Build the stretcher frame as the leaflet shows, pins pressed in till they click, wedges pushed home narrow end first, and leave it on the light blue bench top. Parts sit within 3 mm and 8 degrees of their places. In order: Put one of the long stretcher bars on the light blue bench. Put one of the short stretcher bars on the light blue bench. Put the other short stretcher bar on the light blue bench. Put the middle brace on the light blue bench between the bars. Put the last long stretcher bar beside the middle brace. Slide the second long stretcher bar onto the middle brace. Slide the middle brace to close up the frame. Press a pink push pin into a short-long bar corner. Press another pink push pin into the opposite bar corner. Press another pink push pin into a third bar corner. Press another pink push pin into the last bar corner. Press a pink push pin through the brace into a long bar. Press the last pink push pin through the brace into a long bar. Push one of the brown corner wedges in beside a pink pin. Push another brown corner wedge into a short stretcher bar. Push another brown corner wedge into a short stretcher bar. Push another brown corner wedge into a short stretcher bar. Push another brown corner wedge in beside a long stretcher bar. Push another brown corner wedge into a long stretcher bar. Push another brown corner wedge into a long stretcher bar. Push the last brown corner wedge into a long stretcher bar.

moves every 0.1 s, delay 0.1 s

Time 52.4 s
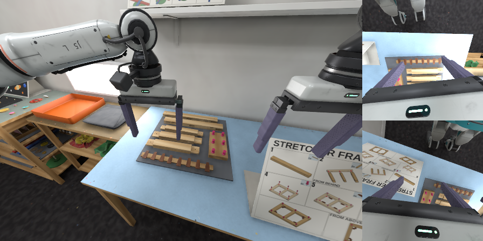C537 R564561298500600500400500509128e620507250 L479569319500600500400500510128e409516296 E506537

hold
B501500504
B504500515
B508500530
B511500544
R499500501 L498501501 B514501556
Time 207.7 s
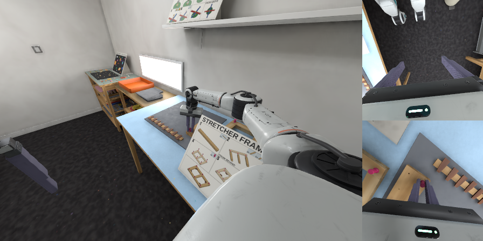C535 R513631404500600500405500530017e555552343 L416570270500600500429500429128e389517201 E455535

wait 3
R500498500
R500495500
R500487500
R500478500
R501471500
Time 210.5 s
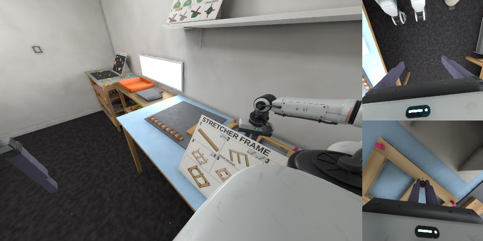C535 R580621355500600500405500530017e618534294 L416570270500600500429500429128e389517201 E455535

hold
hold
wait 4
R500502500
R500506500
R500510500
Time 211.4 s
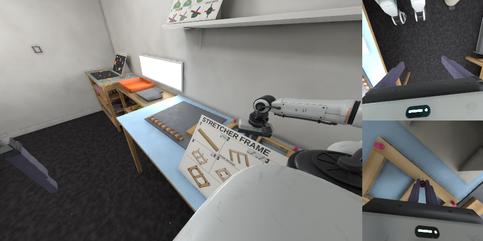C535 R580623355500600500405500530017e617534294 L416570270500600500429500429128e389517201 E455535

R500512499
R499511499
R500510500
R500510500
R500510500e500503501
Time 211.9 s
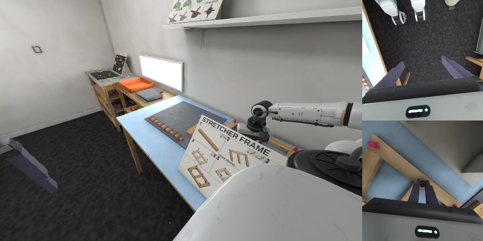C535 R579629355500600500405501530017e617534296 L416570270500600500429500429128e389517201 E455535

R500511500e500504501
R500511500
R500511500
R500511500
hold
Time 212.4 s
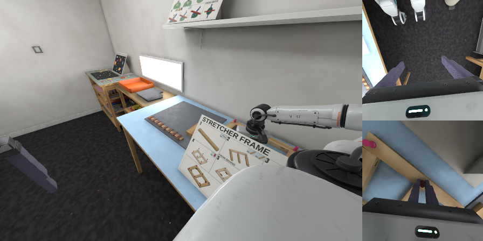C535 R580632355500600500405500530017e617535297 L416570270500600500429500429128e389517202 E455535

hold
R500505500
R500503500
R500501500
R500500500500500500510
R500499500
hold
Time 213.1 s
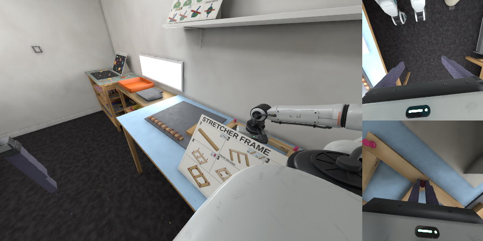C535 R579632355500600500405500530017e616534297 L416570270500600500429500429128e389517201 E455535

hold
hold
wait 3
R500499500
R500496500
R500489500
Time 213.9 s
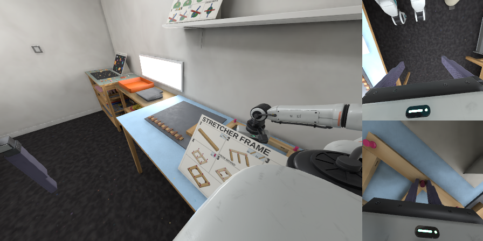C535 R580631355500600500405500530027e617534297 L416570270500600500429500429128e389517201 E455535

R500482501
R499477503
R496475507500500500505e501503499
R491479519502500500500
R485486533503500499500
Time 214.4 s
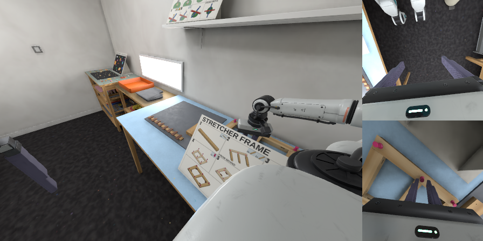C535 R579622356500600500405500530027e617534295 L416570270500600500429500429128e389517201 E455535

R480493543503500498500
R477496550504500499500
R476498553505500499500
R476498553506499498500
R476498553506499498500
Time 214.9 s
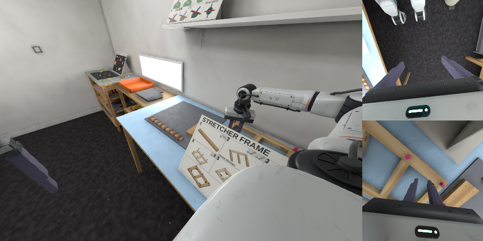C535 R568617380502600507405500530032e607538313 L416570270500600500429500429128e389517201 E455535

R476497554506500499500
R476497554506500499500
R476498553506500498500
R478499548505500498500
R481501542505500499500
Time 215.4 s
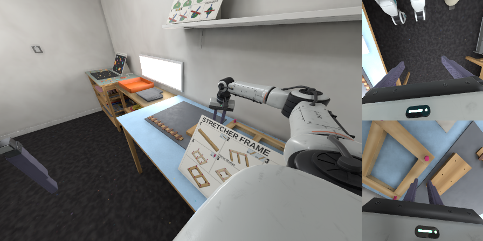C535 R554616408505599515404500530032e587544332 L416570270500600500429500429128e389517201 E455535

R488503529504500499500
R495505516
hold
R501502502
hold
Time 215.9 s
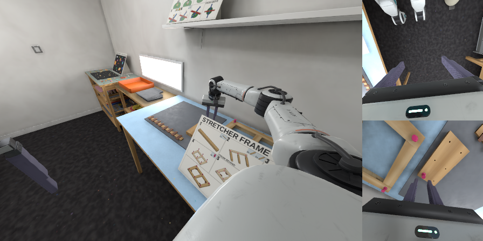C535 R548617421506598519404500530032e573547339 L416570270500600500429500429128e389517201 E455535

R500500500501500500500
hold
hold
hold
R500502501
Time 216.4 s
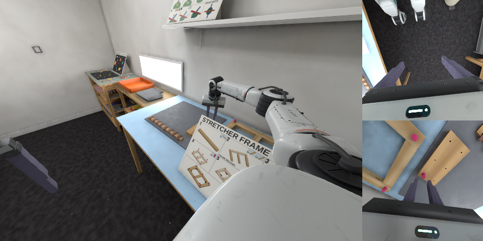C535 R548618421506598520404500530032e574547339 L416570270500600500429500429128e389517201 E455535

R500504501
R499509501
R498514501
R498517501e495501503
R499517501e495502503
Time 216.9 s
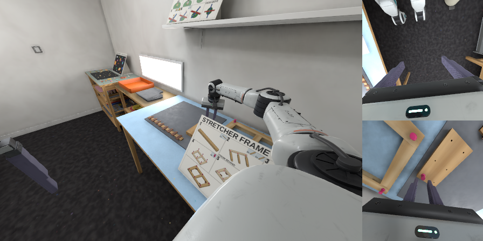C535 R548622422506598520404500529032e573548339 L416570270500600500429500429128e389517201 E455535

R500514502
R500513500
R500509500
R500506500
hold
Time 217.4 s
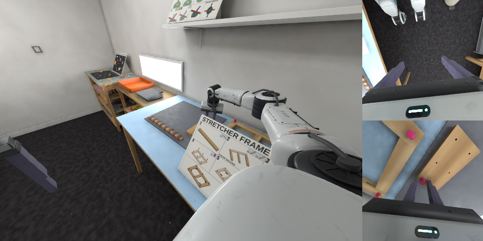C535 R548629422506598520404500530032e571549340 L416570270500600500429500429128e389517201 E455535

hold
R500500500500500500468
hold
hold
hold
hold
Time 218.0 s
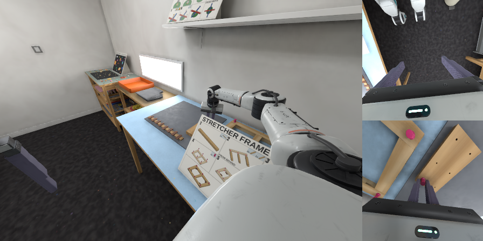C535 R548629422506598520404500530017e571549340 L416570270500600500429500429128e389517201 E455535

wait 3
R500498500
R500495500
R500488500
R501481500
R506476498
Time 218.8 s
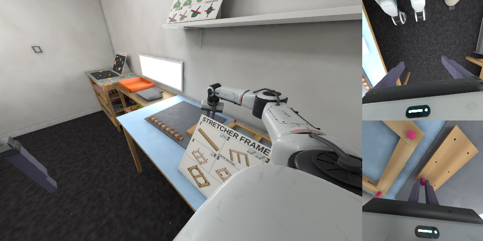C535 R548626422506598520404500530017e571549340 L416570270500600500429500429128e389517201 E455535

R513476496500502500500
R528483492500506500500
R543492488499508500500
R553498486499510500500
R557500484499511500500
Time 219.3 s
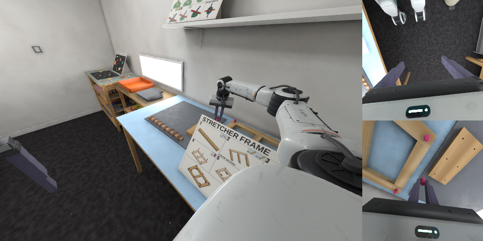C535 R563617418508598519408500538017e581545336 L416570270500600500429500429128e389517201 E455535

R558501484499511500500
R558501484500511500500
R559502484500511500500
R559502483500511500500
R559501484500511499500
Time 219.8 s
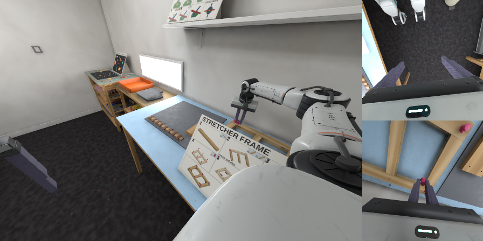C535 R591617410511598517416500555017e596542325 L416570270500600500429500429128e389517201 E455535

R558501484500511499500
R556502485500510500500
R552503485500510500500
R539505489500508499500
R525506493500505499500
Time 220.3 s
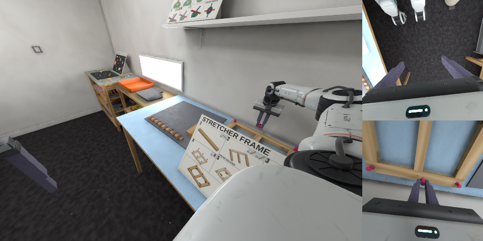C535 R625619401515598515430500572017e603539319 L416570270500600500429500429128e389517201 E455535

R511505497
R503503499
hold
R500501500
hold
hold
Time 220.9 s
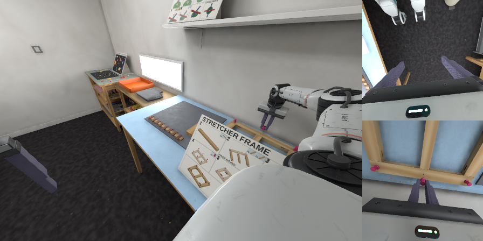C535 R629621400516598514432500574017e603539319 L416570270500600500429500429128e389517201 E455535

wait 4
R500502501
R500506501
R500510501
R500512501
R500511501
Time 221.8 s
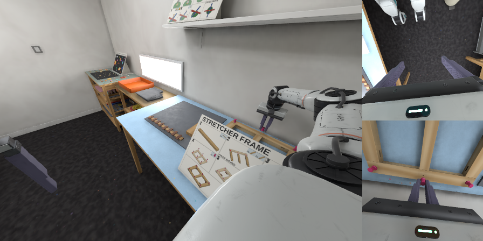C535 R629624401515598514432500574017e602540320 L416570270500600500429500429128e389517201 E455535

R500510501
R500510500
R500510500
R500511500
R500512500
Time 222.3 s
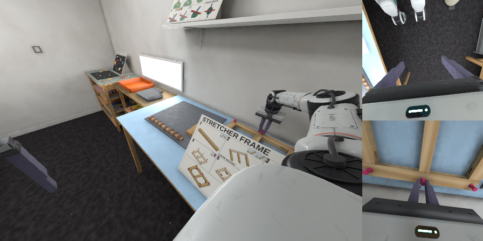C535 R629628401515598514432500574017e600541322 L416570270500600500429500429128e389517202 E455535

R500510500
R500511500
hold
hold
R500505500
R500503500
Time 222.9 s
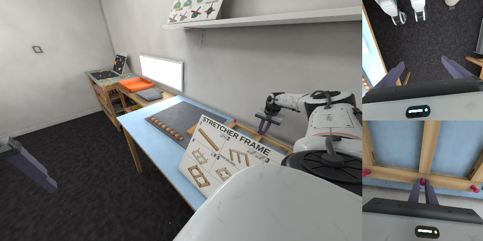C535 R630631401515598515433499574017e600542323 L416570270500600500429500429128e390517202 E455535

R500501500
R500499500500500500510
hold
hold
hold
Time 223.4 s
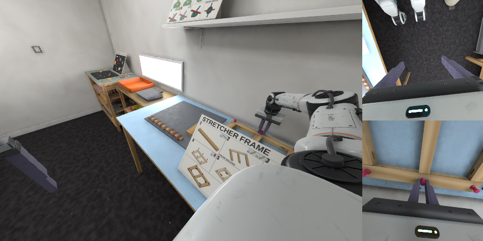C535 R629631400515598515432499574017e600542321 L416569270500600500429500429128e389517201 E455535

hold
hold
hold
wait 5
Re500503500
hold
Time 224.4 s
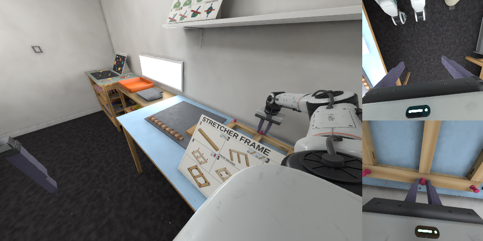C535 R629631401515598515432500574027e600542322 L416570270500600500429500429128e389517201 E455535

hold
hold
hold
R500498500
R500496500
R500488500
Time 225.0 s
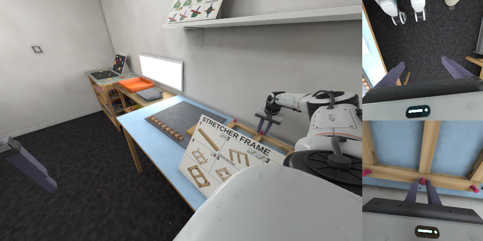C535 R629630401515598515432500574027e600542321 L416570270500600500429500429128e389517201 E455535

R500480500
R500473500
R499471500499500500503
R497477500499499500500
R491487502500498500500
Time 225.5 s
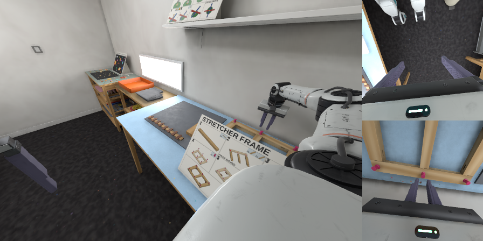C535 R629619401515598514432500574027e603540319 L416570270500600500429500429128e389517201 E455535

R479497505500496500500
R465503508500494500500
R453504512499492500500
R446502515499490500500
R443501516500489501500
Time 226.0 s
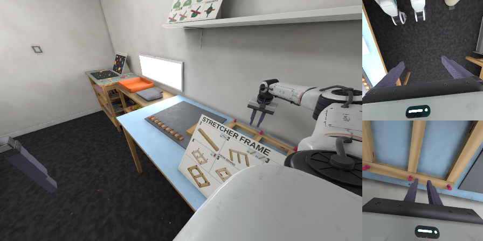C535 R612617405514598515425501566030e602539319 L416570270500600500429500429128e389517201 E455535

R443500516500489501500
R443500516500489500500
R442500516500489500500
R443500516500489500500
R443500516500489500500
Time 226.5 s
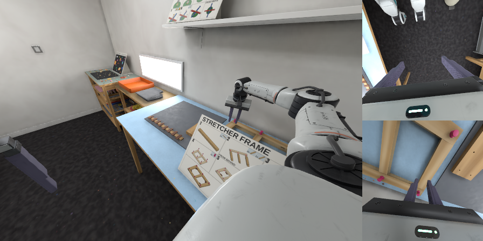C535 R580617413510598517413500548030e593543328 L416570270500600500429500429128e389517201 E455535

R443500515500490500500e470504519
R443500514501491501500e469501519
R444499508500493501500e471503514
R445500500499497501500e473504512
R446501488498504502500
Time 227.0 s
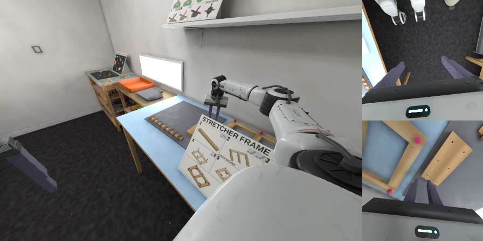C535 R552616419507598519406500534030e577546338 L416570270500600500429500429128e389517201 E455535

R447501478497509504500
R449501473495512504500
R448501472495512504500
R447500471495512503500
R449501471495513503500
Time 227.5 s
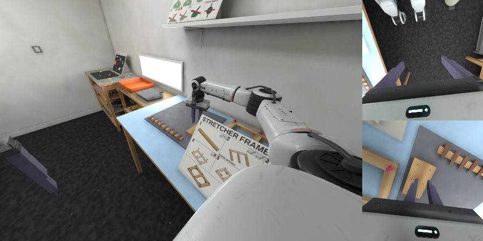C535 R520617406503599511414498551030e567547341 L416570270500600500429500429128e389517201 E455535

R449501472495513503500
R451503473494512503500
R459508477495510502500
R470513483497508501500
R483515490498504501500
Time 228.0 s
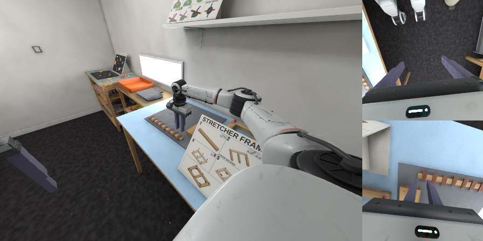C535 R495619392501600501427500568030e553550344 L416570270500600500429500429128e389517201 E455535

R493515496
R499510499
R500504500500500500500
hold
hold
hold
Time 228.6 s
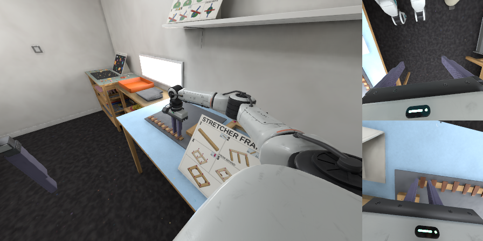C535 R492625390501600500429501570030e550552344 L416570270500600500429500429128e389517201 E455535

Re500494501
R500500500e501488501
Re499485502
Re498485502
Re498486501
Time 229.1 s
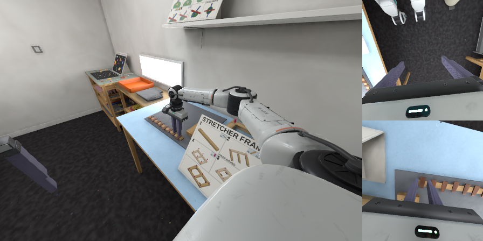C535 R492624391501600500429500570030e550548344 L416569270500600500429500429128e389517201 E455535

Re498486501
Re498485501
Re497487500 Le500501500
Re497485499
Re496490500
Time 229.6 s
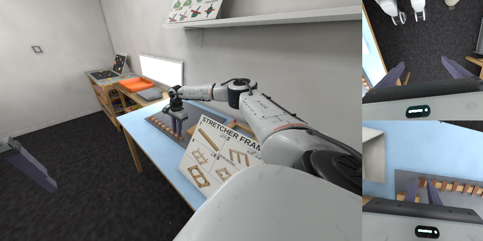C535 R492625390501600500429500570030e549540345 L416570270500600500429500429128e389517201 E455535

hold
hold
hold
R500503500
R500506501
R499512501
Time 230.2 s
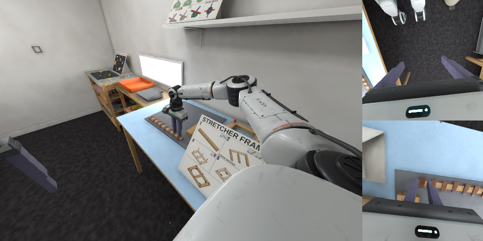C535 R492625391500600500429500570030e548538345 L416570270500600500429500429128e389517201 E455535

R499517500
R500517500
R500514501501500501500
R500510501
R500507500500500500500
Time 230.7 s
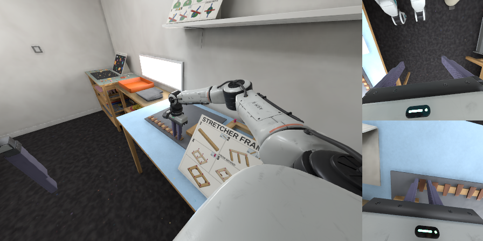C535 R492633391500600500429500570030e546541345 L416570270500600500429500429128e389517201 E455535

hold
hold
R500501500500500500470
hold
hold
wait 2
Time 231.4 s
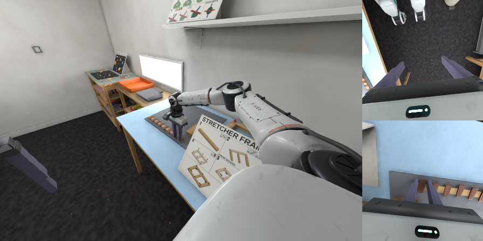C535 R492634391500600500429500570026e545542345 L416570270500600500429500429128e389517201 E455535

R500501500
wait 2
R500499500
R500497500
R500488500
R500478500
R502471501
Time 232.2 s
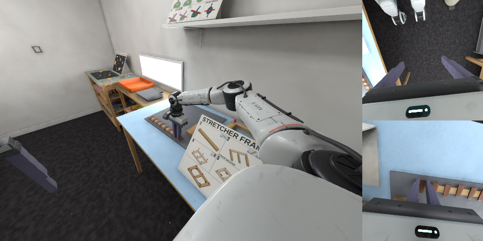C535 R492632391500600500429500570021e546541344 L416570270500600500429500429128e389517201 E455535

R507468503500499500500
R519473510502496499500e515485498
R533481517503492499500
R543491523504489498500
R550497528505488498500
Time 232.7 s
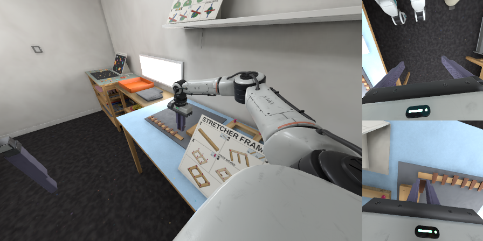C535 R500618395500600503424498565021e554535344 L416570270500600500429500429128e389517201 E455535

R553499529505488497500
R554500529505487497500
R554500530505487496500
R554500529505488496500
R551500524505490497500
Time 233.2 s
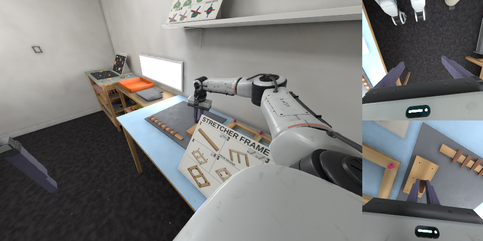C535 R528617411503599512411497545021e567537341 L416570270500600500429500429128e389517201 E455535

R549500516505495498500
R543500499503507500500
R537500480501518503500
R533500467499525504500
R531501461498529506500
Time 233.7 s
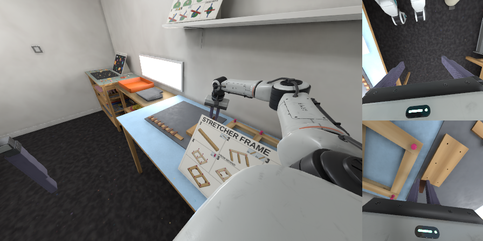C535 R551617416505598519411496545021e583539335 L416570270500600500429500429128e389517201 E455535

R530502458497530506500
R530502458497531506500
R530501458497531505500e532517465
R530501458497531504500e529520463
R530502458497531504500e525519463
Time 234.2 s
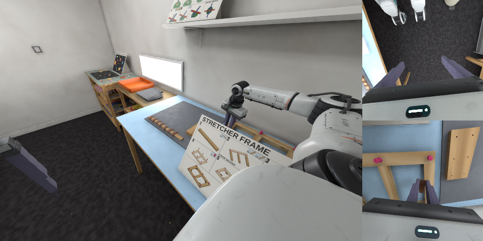C535 R570617392503599513453490588021e604545317 L416569270500600500429500429128e389517201 E455535

R530502458497531504500e522516462
R531502458497531504500e519515461
R531501459497531503500e516513461
R530501459497531503500e513512461
R530502458496531503500e511511459
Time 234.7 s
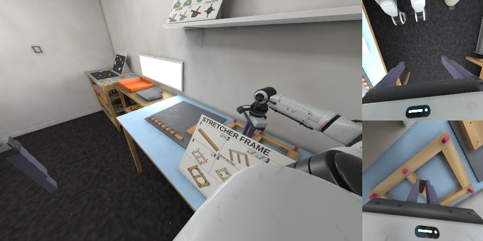C535 R587618370502600508511492599021e616555296 L416570270500600500429500429128e389517201 E455535

R530502458496531502500e508510460
R530502459496531502500e507502461
R527505464497528501500e506495464
R522509470498523501500e503496471
R514515481498514500500
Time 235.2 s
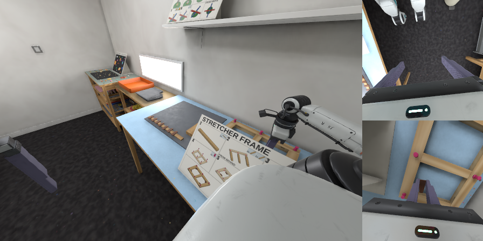C535 R603619348500600501564499577021e621558274 L416570270500600500429500429128e389517201 E455535

R507518491499506500500
R503514497499502500500
R500507499
hold
R500500501501500500500
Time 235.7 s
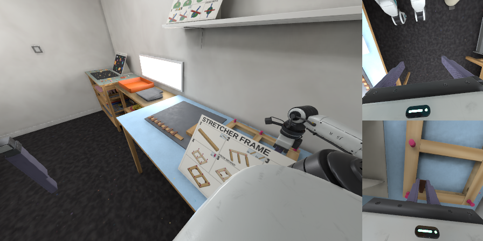C535 R607626342500600499574501567021e621558268 L416570270500600500429500429128e389517201 E455535

hold
hold
hold
R500504500500500500507
R500508500
